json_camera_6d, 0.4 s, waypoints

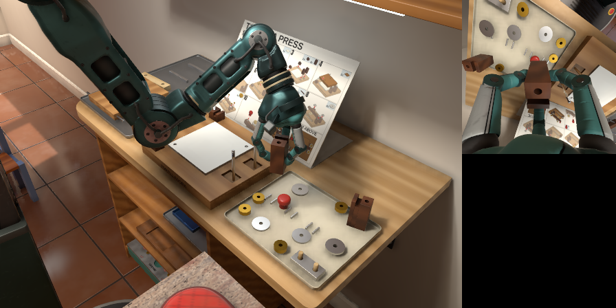R 107 -1 911, 2 81 58, -63 -44 64, 29, tips 0 -25 152, 20 11 151, -18 10 151. Base. Camera 723, -1 -79 -61
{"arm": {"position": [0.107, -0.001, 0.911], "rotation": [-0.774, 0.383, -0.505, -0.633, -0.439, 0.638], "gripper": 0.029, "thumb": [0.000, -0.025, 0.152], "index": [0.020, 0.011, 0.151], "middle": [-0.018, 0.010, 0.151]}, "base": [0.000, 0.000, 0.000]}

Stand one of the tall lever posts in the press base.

{"arm": {"position": [0.026, -0.029, 0.952], "rotation": [-0.240, 0.556, -0.796, -0.970, -0.102, 0.222], "gripper": 0.014, "thumb": [0.001, -0.015, 0.147], "index": [0.009, 0.000, 0.145], "middle": [-0.014, 0.008, 0.149]}, "base": [0.000, 0.000, 0.000]}
